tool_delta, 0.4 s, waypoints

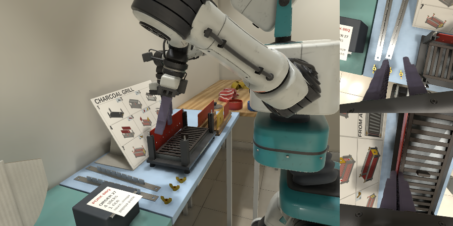R -31 305 902, 0 100 0, 90 0 -44, 2. L -48 237 647, -31 95 3, 12 0 99, 30. Base. Camera 1279, -2 29 96, 100 8 0

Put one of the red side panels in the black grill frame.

R500500517500500500498 L500500500 B500500500
